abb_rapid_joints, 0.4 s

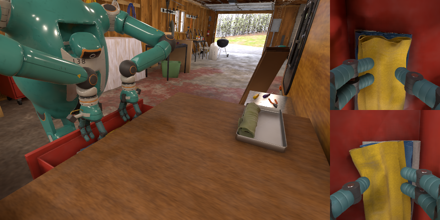R joints 77 48 -100 122 62 -66 -85, 293 -126 753, -1 0 -100, -100 -3 1, 40, tips 0 -29 145, 12 28 146, -12 28 147. L joints 70 40 -90 119 -121 76 100, 287 77 751, 0 -1 -100, 100 4 0, 26, tips 0 21 143, 12 -22 145, -12 -22 146. Torso joints 481. Base. Camera 810 -473 1138, -47 78 -41, 85 53 3
T_ROB_R: MoveAbsJ [76.9,48.3,-99.7,122.3,61.9,-65.7,-84.6], vmax, fine, tool0;
T_ROB_R: g_MoveTo 39.8;
T_ROB_R: Set_thumb [0.0,-28.7,145.3];
T_ROB_R: Set_index [11.5,28.1,146.4];
T_ROB_R: Set_middle [-11.5,28.2,147.1];
T_ROB_L: MoveAbsJ [69.7,40.3,-90.0,119.4,-120.8,75.7,100.4], vmax, fine, tool0;
T_ROB_L: g_MoveTo 26.1;
T_ROB_L: Set_thumb [0.0,21.5,143.4];
T_ROB_L: Set_index [11.5,-22.0,145.1];
T_ROB_L: Set_middle [-11.5,-21.6,145.5];
Set_torso [481.2];
Set_base [0.0,0.0,0.0];

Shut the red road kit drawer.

T_ROB_R: MoveAbsJ [80.5,51.0,-97.6,126.3,66.4,-67.8,-84.6], vmax, fine, tool0;
T_ROB_R: g_MoveTo 39.3;
T_ROB_R: Set_thumb [0.0,-28.5,145.3];
T_ROB_R: Set_index [11.5,27.4,146.8];
T_ROB_R: Set_middle [-11.5,28.5,146.5];
T_ROB_L: MoveAbsJ [73.4,42.3,-87.9,123.5,-116.3,77.9,102.2], vmax, fine, tool0;
T_ROB_L: g_MoveTo 39.7;
T_ROB_L: Set_thumb [0.0,29.0,145.4];
T_ROB_L: Set_index [11.5,-28.0,146.3];
T_ROB_L: Set_middle [-11.5,-27.8,146.5];
